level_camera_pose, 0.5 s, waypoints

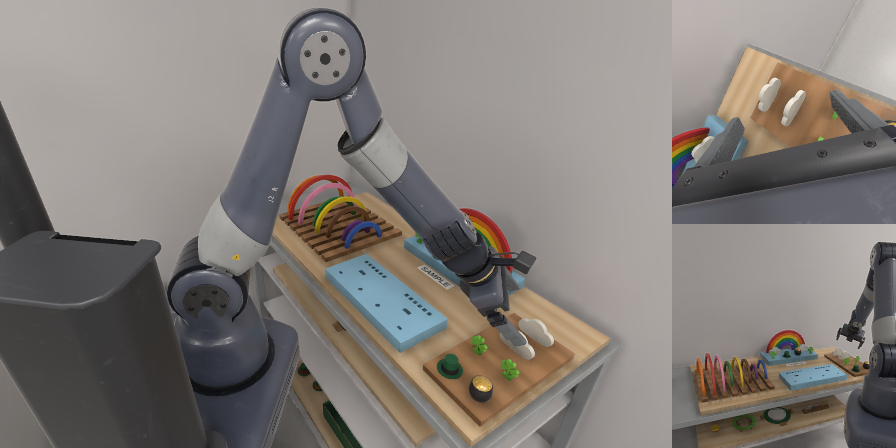R 322 497 553, 65 76 3, -23 24 -94, 110. Base. Camera 640, -1 49 87, 100 1 0
R580624388565576503477524406110 B500500500

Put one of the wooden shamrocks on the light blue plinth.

R575627392554577465438509422110
